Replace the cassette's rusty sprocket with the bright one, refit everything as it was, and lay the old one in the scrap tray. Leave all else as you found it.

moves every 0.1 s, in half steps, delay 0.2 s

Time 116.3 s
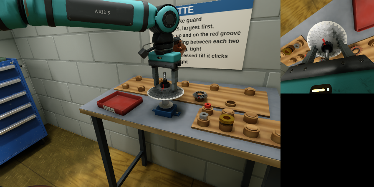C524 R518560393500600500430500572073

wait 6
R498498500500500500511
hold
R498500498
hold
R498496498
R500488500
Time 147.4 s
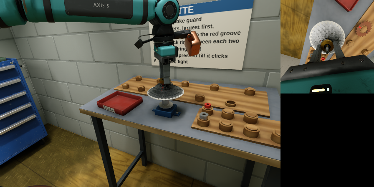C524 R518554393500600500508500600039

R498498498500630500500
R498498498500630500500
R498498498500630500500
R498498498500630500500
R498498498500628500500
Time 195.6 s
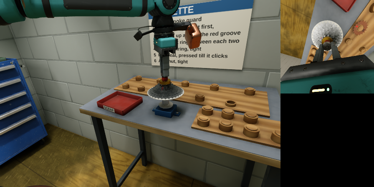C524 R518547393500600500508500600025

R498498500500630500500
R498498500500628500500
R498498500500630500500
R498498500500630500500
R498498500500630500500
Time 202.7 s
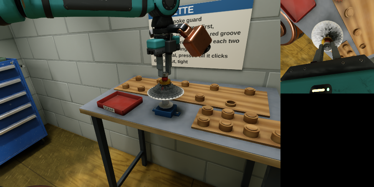C524 R518548394500600500593500536025

R498498498500630500500
R498498498500628500500
R498498500500614500500
R498498500500592500500
R498498500500556500500
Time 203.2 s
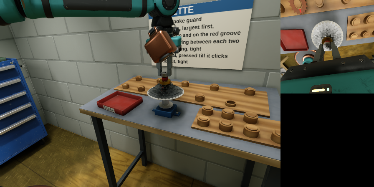C524 R518548394500600500579500439025

hold
R498498500500506500500
hold
hold
R498498500500472500510
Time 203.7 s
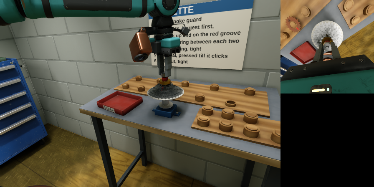C524 R518548393500600500554500416025

R498498500500440500500
R498498500500404500500
R498496498500384500500
R498496498500372498500
R498496500500370498500
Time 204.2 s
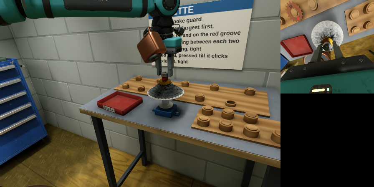C524 R518548394500600500588500453035

R498498500500370498500
R498498500500370500500
R498498498500370500500
R498498500500368498500
R498496500500368498500
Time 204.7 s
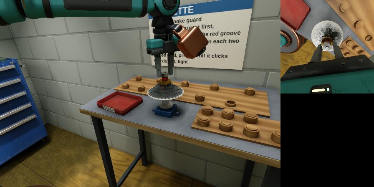C524 R518548393499600500585501552035

R498496500500370498500
R498498498500370500500
R498498498500370500500
R498498498500370500500
R498496500500370500500
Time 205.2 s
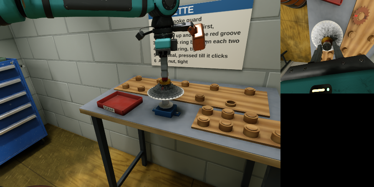C524 R518548393500600500498500600035

R498498500502370500500
R498498500502368500500
R498498498500368500500
R498498498500370500500
R498498500500370500500
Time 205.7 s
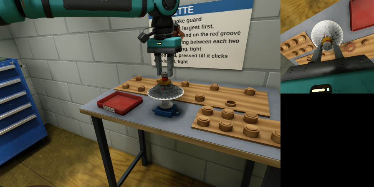C524 R518548393500600500413500549035

R498498500500370502500
R498496500500368500500
R498498500500370500500
R498498500500370500500
R498498500498372500500
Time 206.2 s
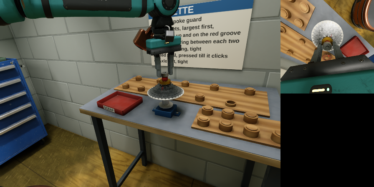C524 R518548394501600500413501450035

R498498500498386500500
R498496498498408500500
R498498498500444500500
hold
R498498500
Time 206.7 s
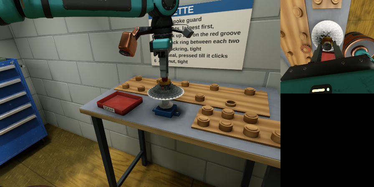C524 R518548393501600500477500403035

hold
hold
R498498500500528500480
R498498500500560500500
R498498500500596500500
R498498500500616500500
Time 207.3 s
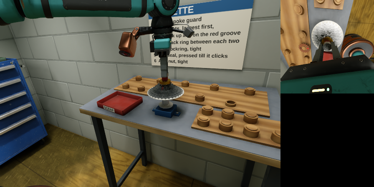C524 R518548393500600500465500406025

R498498500500628500500
R498498500500630500500
R498498500500630500500
R498498500502630500500
R498498500502632500500
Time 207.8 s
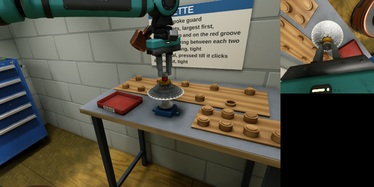C524 R518548393500600500403500477025

R498498500502632500500
R498498500502630500500
R498498500502630500500
R498498500500630500500
R498498500500632500500
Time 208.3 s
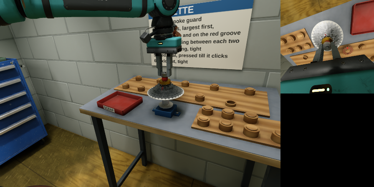C524 R518548393500600500430500572025

R498498500500630500500
R498498500500630498500
R498498500500630498500
R498498500500632500500
R498498500500632500500
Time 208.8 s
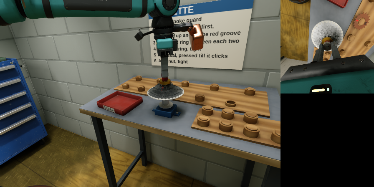C524 R518548393500600500526500596025

R498498500500630500500
R498498500500630498500
R498498500500630500500
R498498500500632500500
R498498500500632500500
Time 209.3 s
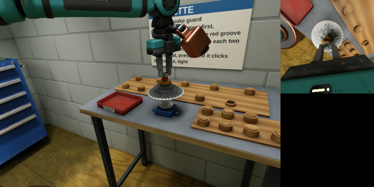C524 R518548393500600500597500526025

R498498500500630500500
R498498500500628500500
R498498500500612500500
R498498500500592500500
R498498500500556500500
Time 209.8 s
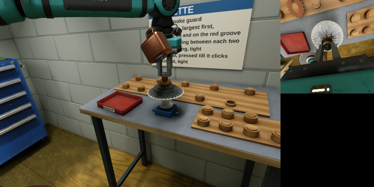C524 R518548393500600500573500432025

hold
hold
hold
R498498500500472500510
R498498500500440500500
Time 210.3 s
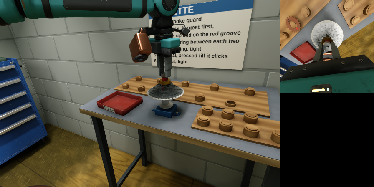C524 R518548393500600500555500416025

R498498500500404500500
R498496500500384500500
R498496498500374498500
R498496498500370498500
R498498498500370498500
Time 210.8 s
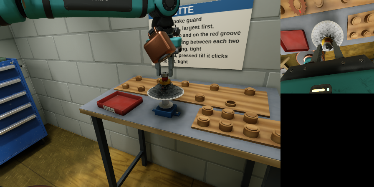C524 R518548394500600500596500472035

R498498500500368500500
R498498500500370500500
R498498500500370498500
R498498500500370498500
R498496500500368498500
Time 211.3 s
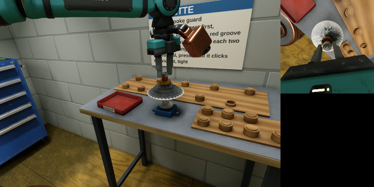C524 R518548393500600500573500568035

R498496500500368500500
R498498498500370500500
R498498498500370500500
R498498498500370500500
R498496500502370500500
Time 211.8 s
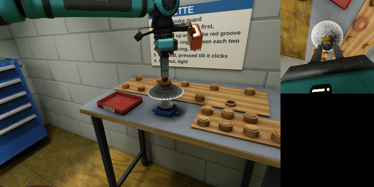C524 R518548393500600499478501598035

R498498500502370500500
R498498500500370500500
R498498500500368500500
R498498500500368500500
R498498498500370502500
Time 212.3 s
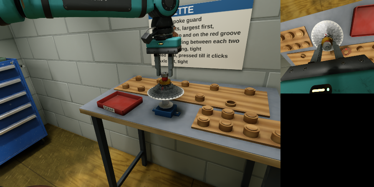C524 R518548394501600500405501531035

R498498498500370500500
R498498500500370500500
R498496500500370500500
R498496500498372500500
R500498500498386500500
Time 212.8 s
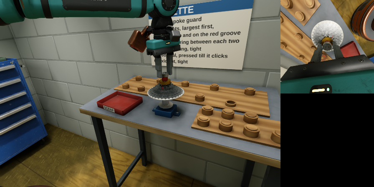C524 R518548394501600501425501434035

R498498500498408500500
R498498500500444502500
hold
hold
hold
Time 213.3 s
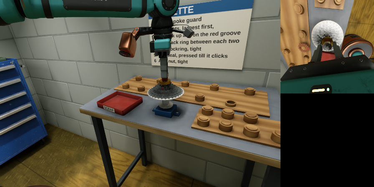C524 R518548394500600500479500402035

hold
R498498498500528498480
R498498498500560498500
R498498498500596500500
R498498500500616500500
R498498500500628500500
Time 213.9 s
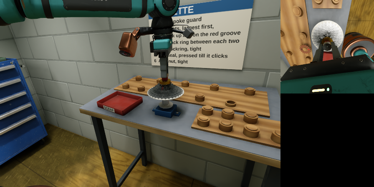C524 R518548393500600500458500409025

R498498500500630500500
R498498500500630500500
R498498500500630500500
R498498500500632500500
R498498500500632500500
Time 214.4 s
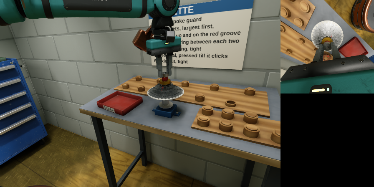C524 R518548393500600500401500487025

R498498500500630500500
R498498500500630500500
R498498500500630500500
R498498500500632500500
R498498500500630498500
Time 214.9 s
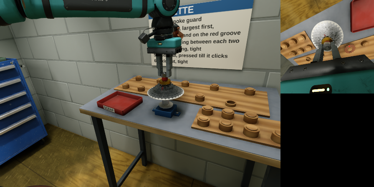C524 R518548393500600500438500579025

R498498500500630498500
R498498500500630500500
R498498500500632500500
R498498500500632500500
R498498500500630498500
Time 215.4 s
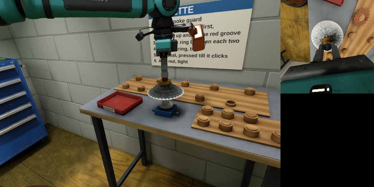C524 R518548393500600500536500593025

R498498500500630500500
R498498500500630500500
R498498500500632500500
R498498500500632500500
R498498500500630500500
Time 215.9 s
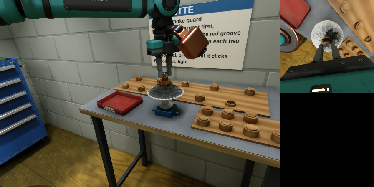C524 R518549393500600500599500516025

R498498500500628500500
R498498500500612500500
R498498500500592500500
R498498500500556500500
hold
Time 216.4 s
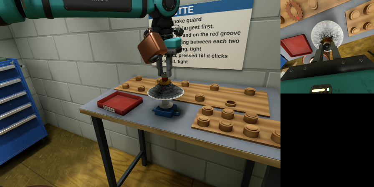C524 R518549393500600500568500427025

hold
hold
R498496500500472500510
R498496500500440500500
R498496500500404500500
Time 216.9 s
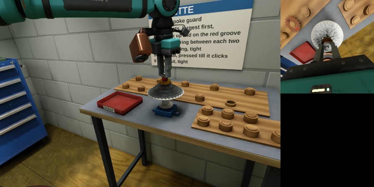C524 R518549393500600500555500417025

R498496500500384500500
R498498500500372500500
R498498500500368498500
R498498498500368498500
R498496498500368498500
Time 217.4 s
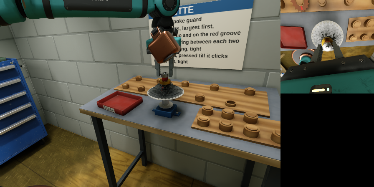C524 R518549394499600500598501483035

R498498498500368500500
R498498500500368500500
R498498500500368500500
R498496500500368498500
R498496500500368498500
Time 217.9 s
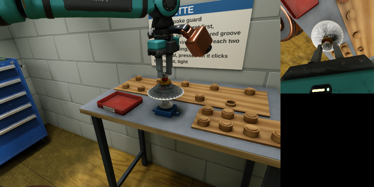C524 R518549393499600500564501577035

R498498500502368500500
R498498498500368500500
R498498498500368500500
R498496498500368500500
R498498500500368500500
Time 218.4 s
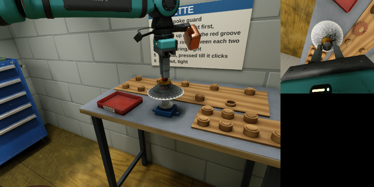C524 R518549393500600500465501594035

R500498500500368500500
R498498500500368500500
R498498498500368502500
R498498498500372502500
R498498500500386502500
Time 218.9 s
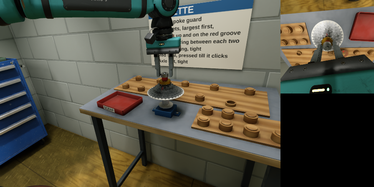C524 R518548394501600500401501517035

R498496500500408500500
R498498500500444500500
R498498500500474500500
hold
hold
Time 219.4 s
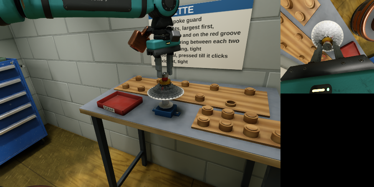C524 R518548393501600500416500446035

hold
R498498498500530500480
R498498498500560500500
R498498498500596500500
R498498500500616500500
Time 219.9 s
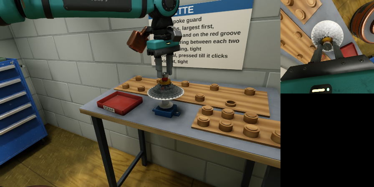C524 R518549393500600500412500453028

R498498500500628500500
R498498500500630500500
R498498500500632500500
R498498500500632500500
R498498500500632500500
